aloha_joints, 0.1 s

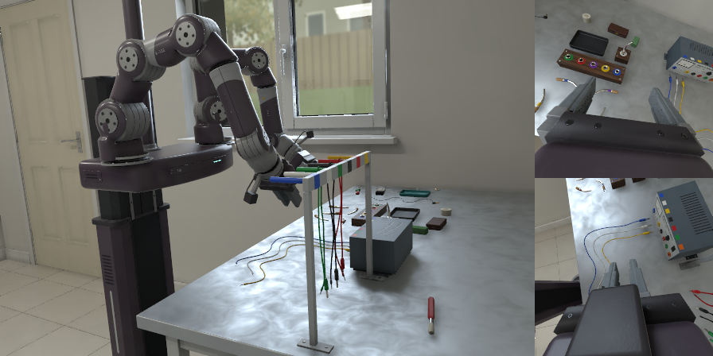R joints -7 29 35 97 -99 -43 28, 428 7 978, 6 68 -73, 100 -8 0, 22. L joints 58 -3 82 94 123 48 10, 354 397 960, 79 8 -61, 13 -99 3, 94. Torso joints 785. Base. Camera 958 -1003 1243, -50 85 -18, 86 50 -6
[1.014, -0.047, 1.432, 1.637, 2.154, 0.846, 0.167, 1.00, -0.121, 0.509, 0.603, 1.693, -1.735, -0.745, 0.494, 0.23, 0.785, 0.000, 0.000, 0.000]

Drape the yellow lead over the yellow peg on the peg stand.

[1.015, -0.046, 1.432, 1.636, 2.152, 0.846, 0.167, 1.00, -0.226, 0.576, 0.670, 1.640, -1.625, -0.719, 0.378, 0.23, 0.785, 0.000, 0.000, 0.000]
